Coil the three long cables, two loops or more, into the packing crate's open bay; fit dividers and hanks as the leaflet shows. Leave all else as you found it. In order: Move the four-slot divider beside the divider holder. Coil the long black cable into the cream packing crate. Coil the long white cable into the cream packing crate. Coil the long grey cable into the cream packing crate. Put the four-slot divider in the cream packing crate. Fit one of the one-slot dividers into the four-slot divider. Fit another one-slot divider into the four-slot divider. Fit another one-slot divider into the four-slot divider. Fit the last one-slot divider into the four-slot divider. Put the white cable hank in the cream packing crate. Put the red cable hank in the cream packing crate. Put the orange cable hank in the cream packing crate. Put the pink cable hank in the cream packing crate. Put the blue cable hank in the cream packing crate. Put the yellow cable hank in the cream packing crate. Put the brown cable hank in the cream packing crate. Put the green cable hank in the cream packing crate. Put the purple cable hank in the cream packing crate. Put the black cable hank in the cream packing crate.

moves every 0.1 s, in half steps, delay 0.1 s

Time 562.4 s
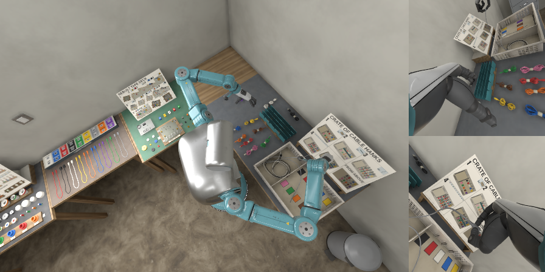C566 R617778315519598489577492563001t518534607i519556607m507545563e565737234 L519781420500600500404500527096t515512623i521394624m504394625e427719440

R493436619508464467500e514484557
R472438616508462471500e512480559
R454440612506462477500e508482552
R433442601507460483500e505480546
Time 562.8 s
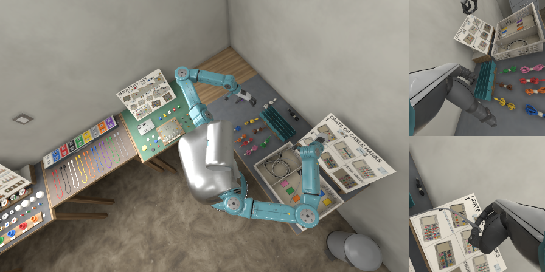C566 R615765340542591503553473580001t518534606i519556608m507545563e568734246 L519781421500600500404500527096t515512623i521394624m504394625e427719440

R416444590505458490500
R401444571504456496500
R398448554500456500500
R434468529500470502500
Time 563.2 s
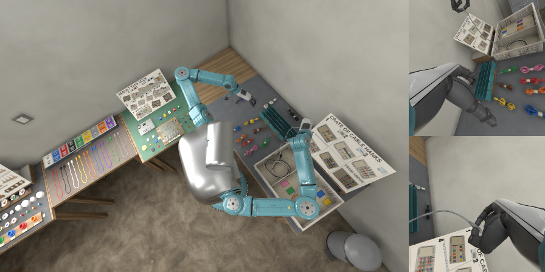C566 R599754357545587517528468591001t518534606i519556608m507545563e568729255 L519781421500600500404500527096t515512623i521394624m504394625e426720440

R477490510
hold
hold
R500500500
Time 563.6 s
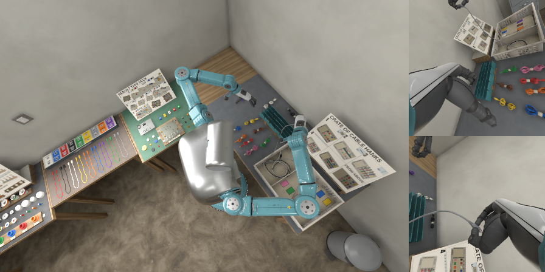C566 R590750361542588523516468593001t518534606i519556608m507545563e568727256 L519781420500600500404500527096t515512623i521394624m504394625e426720440

hold
hold
R448478506496478502500
R396456508490456503500
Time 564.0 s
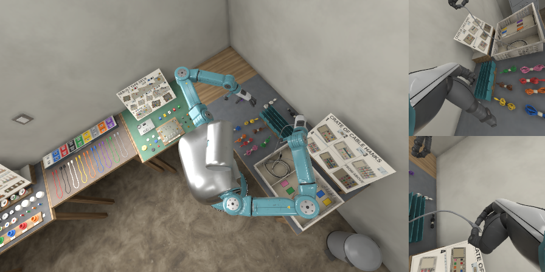C566 R589750361541588523514468594001t518534606i519556608m507545563e568727256 L519781421500600500404500527096t515512623i521394624m504394625e426720440

R375444491486446503500e493456492
R377444469482442501500e491458485 Le500496500
R388442446482442495500e490464479
R400442427481440489500e490470471
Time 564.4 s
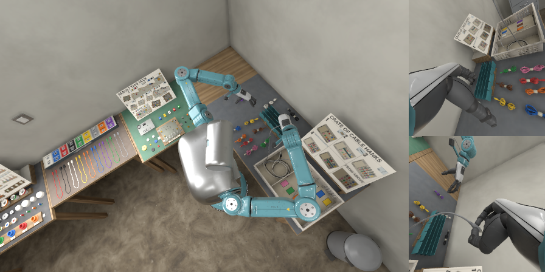C566 R563738358531591528476478595001t518534606i519556608m507545563e567719254 L519781421500600500404500527096t515512623i521394624m504394625e427719440

R419436408483440481500
R438434394486440475500
R465430384494440468500
R491428382499440462500
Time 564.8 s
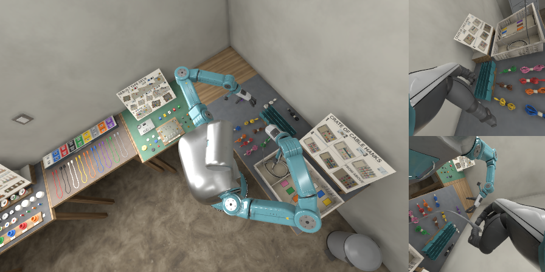C566 R548724338533589533437495577001t518534606i519556608m507545563e565714245 L519781421500600500404500527096t515512623i521394624m504394625e427719440

R520428390505440454500
R543428407510442449500
R561430427516446447500e490502471
R570430449520450444500
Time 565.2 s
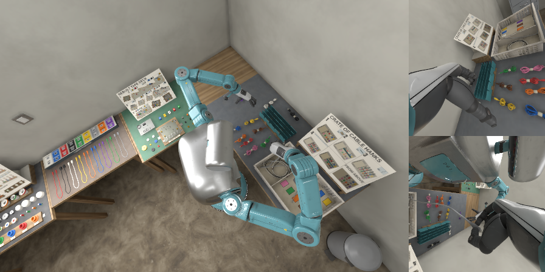C566 R552710319542575551414515549001t518534606i519556608m507545563e562715234 L519781420500600500404500527096t515512623i521394624m504394625e427719440

R574430470522454442500
R574430491524458440500
R571428513527464436500
R564422531529468434500e506486534
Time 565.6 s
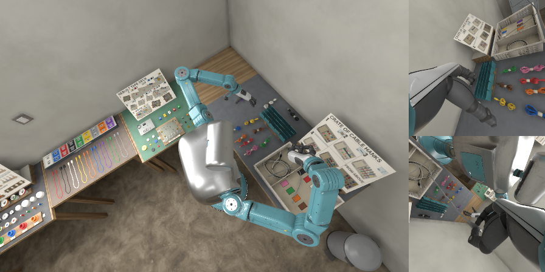C566 R569692314544541580416549521001t518534606i519556608m507545563e562715234 L519781420500600500404500527096t515512623i521394624m504394625e427719440

R552414552529476434500e503472540
R537404571529484436500
R512400585526492442500
R488400589524498448500
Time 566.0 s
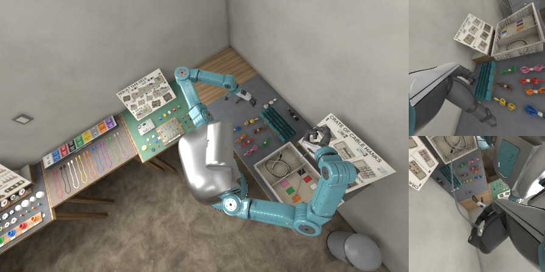C566 R578672327540503592442578522001t518534606i519556608m507545563e563710243 L519781420500600500404500527096t515512623i521394624m504394625e427719440

R464400583523502454500
R445400572521504460500
R430400557520506466500
R419400540520506470500e462438529
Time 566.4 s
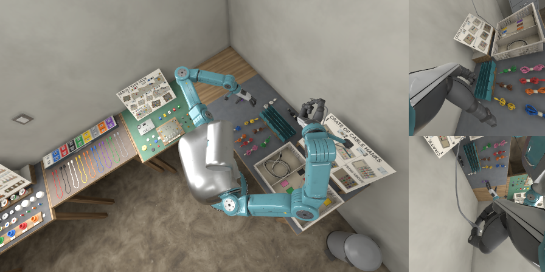C566 R569650343537477590469588535001t518534606i519556608m507545563e560699256 L519781420500600500404500527096t515512623i521394624m504394625e427719440

R415396516518504479500e455436517
R415394494519502487500e451436512
R424392472520500493500e448442504
R432394453520498499500e447448494
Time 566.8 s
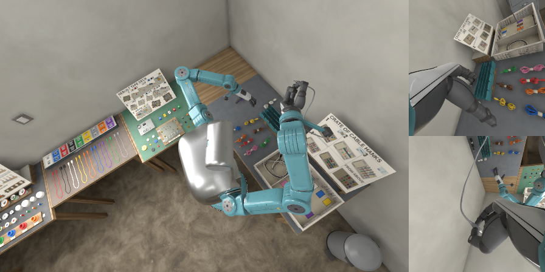C566 R551627345535460585482586548001t518535606i519556608m507545563e550685261 L519781421500600500404500527096t515512623i521394624m504394625e427719440

R447396434522496504500
R462400419527494508500
R489408405529492512500
R515416401531490512500
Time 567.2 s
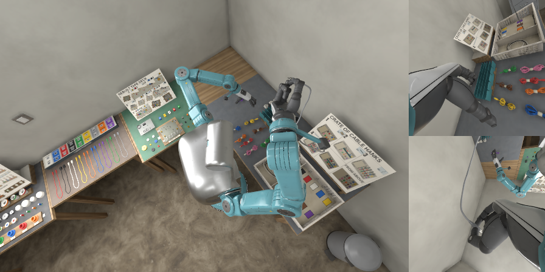C566 R541605330534448578476576561001t518535606i519556608m507545563e540676258 L519781421500600500404500527096t515512623i521394624m504394625e427719440

R546424410535490511500
R563428425539490511500
R548430450539490515500
R520432474539492515500
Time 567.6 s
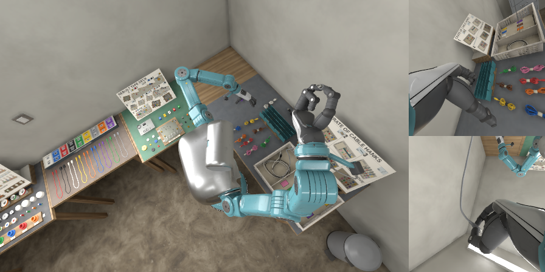C566 R551588311534433565465555575001t518535606i519556608m507545563e538674254 L519781420500600500404500527096t515512623i521394624m504394625e427719440

R501448490531494510500
R498468494519496507500
R500486496
hold
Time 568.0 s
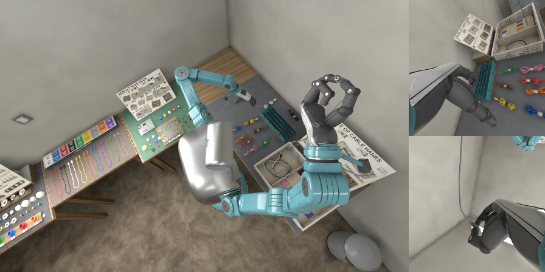C566 R552578308537425554457538582001t518535606i519556608m507545563e536673256 L519781421500600500404500527096t515512623i521394624m504394625e427719440

R500500502502502500500
R500500502
hold
hold
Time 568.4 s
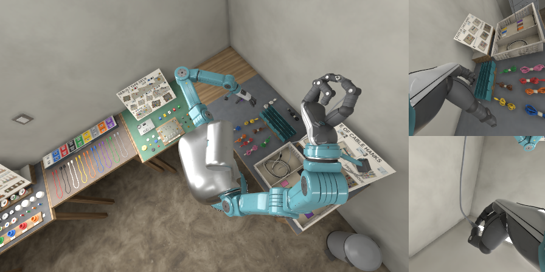C566 R552578308538424553458537583001t518535606i519556608m507545563e536673256 L519781421500600500404500527096t515512623i521394624m504394625e427719440

hold
hold
hold
hold
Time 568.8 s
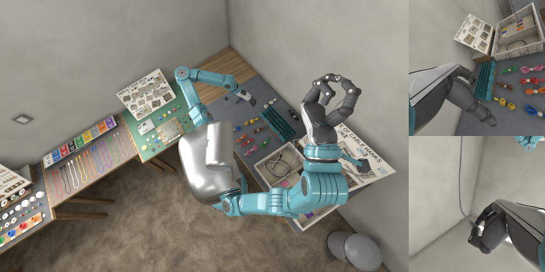C566 R552578308538424553458537583001t518535606i519556608m507545563e536673256 L519781421500600500404500527096t515512623i521394624m504394625e427719440

Rt501504499i501495497
hold
hold
hold
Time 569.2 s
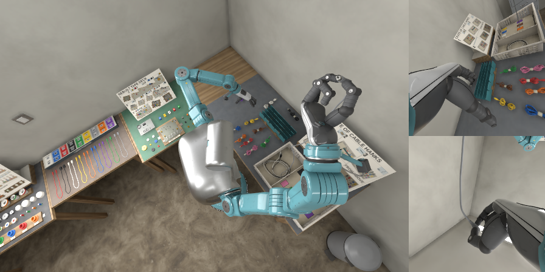C566 R552578308538424553458537583001t519534606i519556608m507545563e536673256 L519781420500600500404500527096t515512623i521394624m504394625e427719440

hold
hold
hold
hold
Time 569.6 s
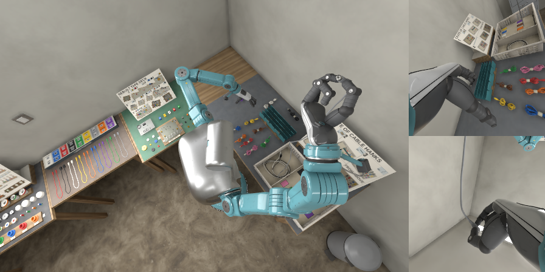C566 R552578308538424553458537583001t519534607i519556608m507545563e536673256 L519781421500600500404500527096t515512623i521394624m504394625e427719440

hold
hold
hold
hold
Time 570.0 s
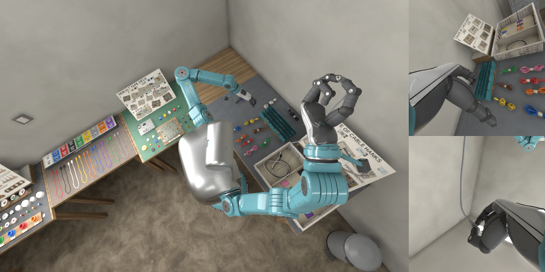C566 R552578308538424553458537583001t519534607i519556608m507545563e536673256 L519781421500600500404500527096t515512623i521394624m504394625e427719440

hold
hold
hold
hold
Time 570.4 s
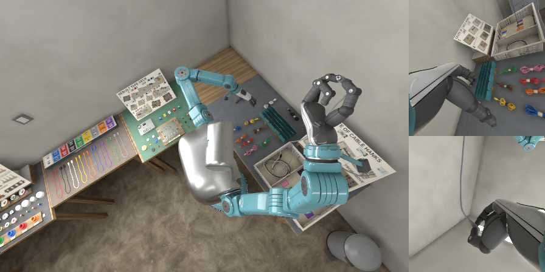C566 R552578308538424553458537583001t519534607i519556608m507545563e536673256 L519781421500600500404500527096t515512623i521394624m504394625e427719440

hold
hold
hold
hold
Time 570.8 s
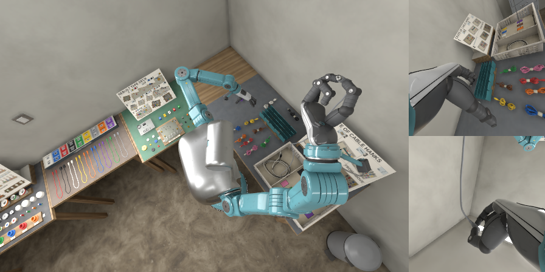C566 R552578308538424553458537583001t519534607i519556608m507545563e536673256 L519781421500600500404500527096t515512623i521394624m504394625e427719440

hold
hold
hold
hold
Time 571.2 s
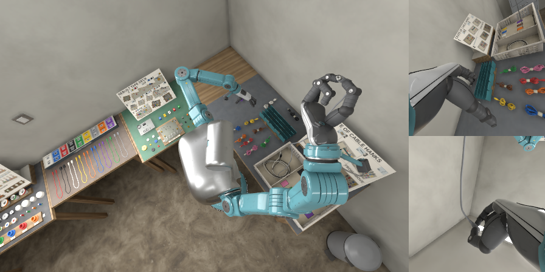C566 R552578308538424553458537583001t519534607i519556608m507545563e536673256 L519781421500600500404500527096t515512623i521394624m504394625e427719440

hold
hold
hold
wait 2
R495500508498500498500
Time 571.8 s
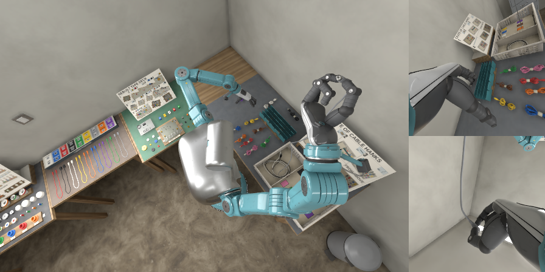C566 R552578308538424553458537583001t519534607i519556608m507545563e536673256 L519781421500600500404500527096t515512623i521394624m504394625e427719440

R489502517494500498500
R486502523494502498500
R486502523494502498500
R486504523494502496500
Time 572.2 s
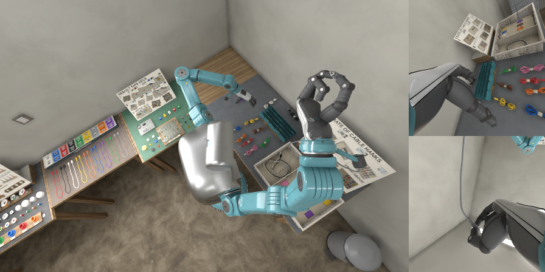C566 R549578312537425555459540582001t519534607i519556608m507545563e534672257 L519781421500600500404500527096t515512623i521394624m504394625e427719440

R486504521494502496500
R486506521494502496500
R486510521492502499500
R485518517490502497500
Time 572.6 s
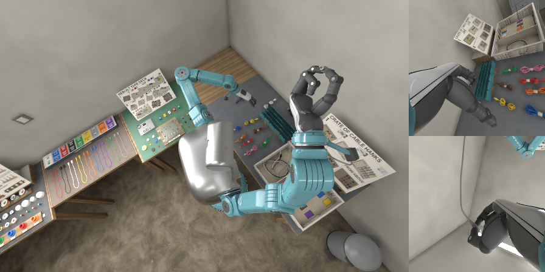C566 R546579317536427558461545580001t519534607i519556608m507545563e533671259 L519781421500600500404500527096t515512623i521394624m504394625e427719440

R487524513488502495500e509504489
R490530507488502495500e513508485
R492532501488502495500e513508487
R492534499486504495500e511508489
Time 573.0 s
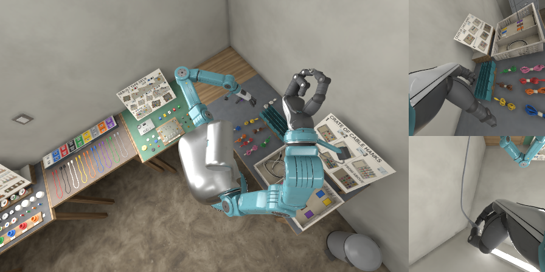C566 R544585319535431564464553577001t519534607i519556608m507545563e534671258 L519781420500600500404500527096t515512623i521394624m504394625e427719440

R492532499486504495500e511506487
R492530499486502495500
R494526498488502497500
R498516500
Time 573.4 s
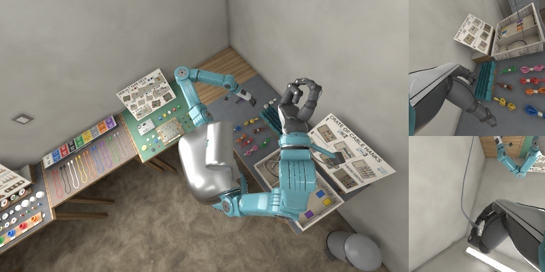C566 R542592319534437570468562572001t519534607i519556608m507545563e537673255 L519781420500600500404500527096t515512623i521394624m504394625e427719440

hold
hold
hold
hold
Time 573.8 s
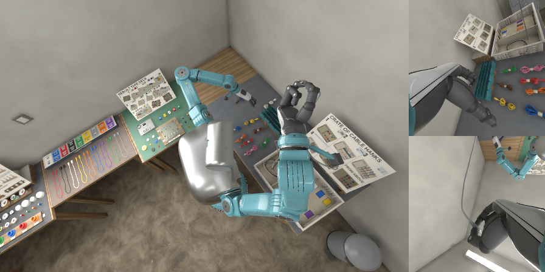C566 R542593319534438570469563571001t519534607i519556608m507545563e537674254 L519781421500600500404500527096t515512623i521394624m504394625e427719440

hold
hold
hold
hold
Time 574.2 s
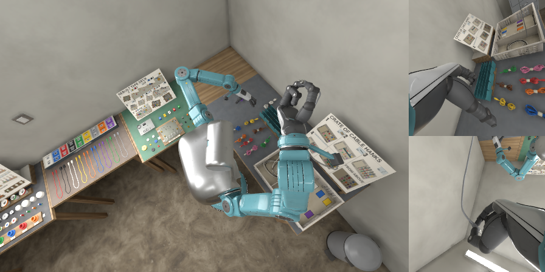C566 R542593319534438570469563571001t519534607i519556608m507545563e537674254 L519781420500600500404500527096t515512623i521394624m504394625e427719440

hold
hold
R480514524492502497500
R461530547483504493500
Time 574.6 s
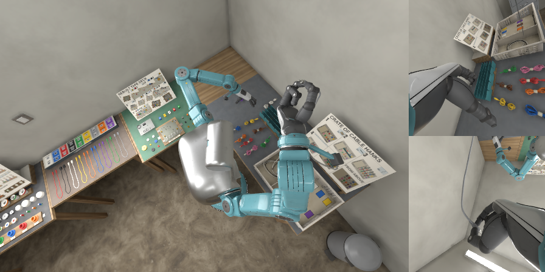C566 R542593320534438571469564571001t519534607i519556608m507545563e537674255 L519781420500600500404500527096t515512623i521394624m504394625e427719440

R461538567481506491500
R474542576481506491500
R490546577483506493500
R503546574486504495500
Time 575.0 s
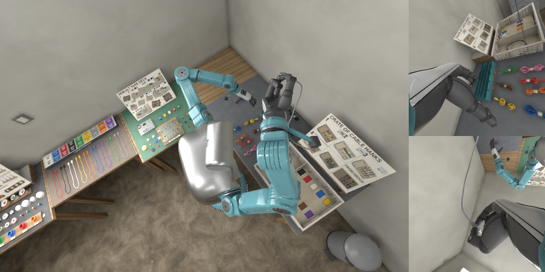C566 R534602334534446577476574562001t519534607i519556608m507545563e536673260 L519781421500600500404500527096t515512623i521394624m504394625e427719440

R513546567486504495500
R521548561485504493500
R528550554488502495500
R536552550490502497500e521518512
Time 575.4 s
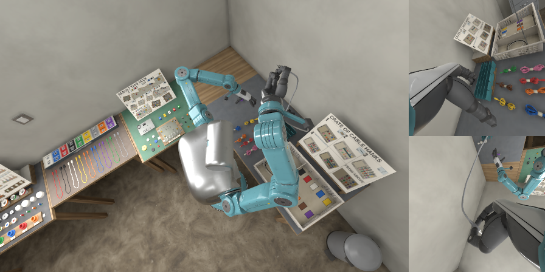C566 R537613348534453581481581555001t519534607i519556608m507545563e538675266 L519781421500600500404500527096t515512623i521394624m504394625e427719440

R539552543490502497500
R543552535490502499500
R546552529490502501500
R550552522490500501500
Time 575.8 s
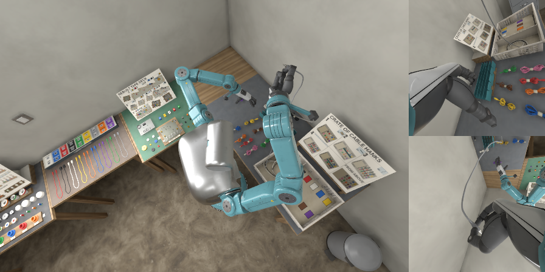C566 R545622356534457584483585550001t519534607i519556608m507545563e543679269 L519781420500600500404500527096t515512623i521394624m504394625e427719440

R553554516490500503500
R557554508490500505500
R560552500492498507500
R564552493493498509500
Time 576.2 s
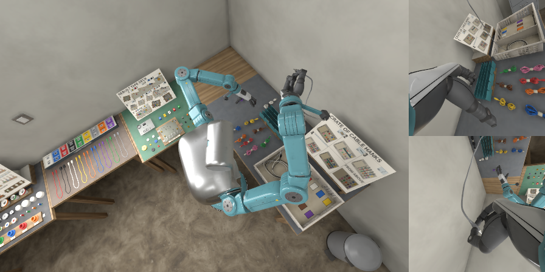C566 R558636360535465587481588544001t519534607i519556608m507545563e549686270 L519781421500600500404500527096t515512623i521394624m504394625e427719440

R565552483491498513500
R564552473489498515500
R561552461491498515500
R561554453489498517500
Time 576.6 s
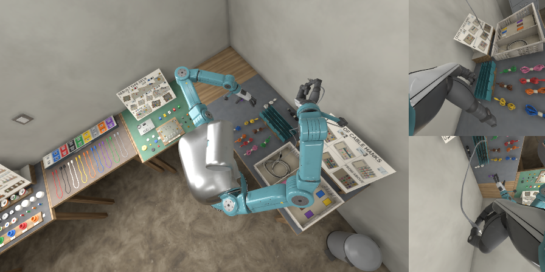C566 R571647356537474589472589537001t519534607i519556608m507545563e556693267 L519781421500600500404500527096t515512623i521394624m504394625e427719440

R556554444489498521500
R547554436490498523500e519530455
R539556429488498523500
R530558424486498525500
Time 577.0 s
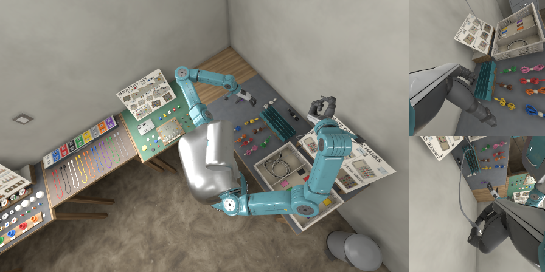C566 R582658346538484591460586531001t519534607i519556608m507545563e561701259 L519781421500600500404500527096t515512623i521394624m504394625e427719440

R518558422486500527500
R508556423486502529500
R494554424484504531500
R485554427484506531500
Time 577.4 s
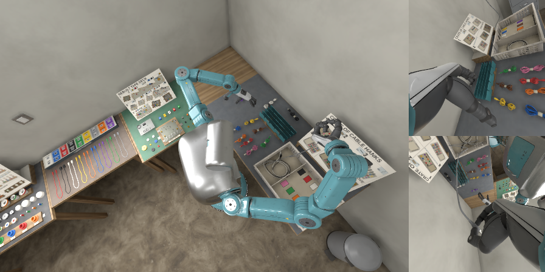C566 R586672327540503592442578523001t519534607i519556608m507545563e563708249 L519781421500600500404500527096t515512623i521394624m504394625e427719440

R473552434482508533500e494520446
R466550442483510535500
R456546453483514535500
R449546464483516537500
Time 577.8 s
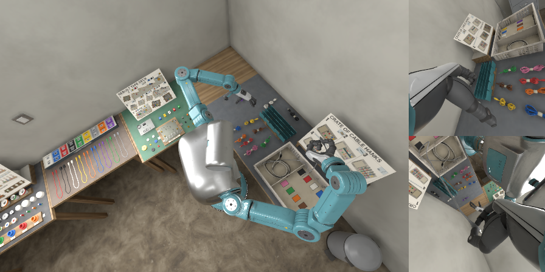C566 R580684313543524587426564519001t519534607i519556608m507545563e563713238 L519781420500600500404500527096t515512623i521394624m504394625e427719440

R444544472481518540500
R440544480481520540500
R437544491481524540500
R432544501481526540500e490502477
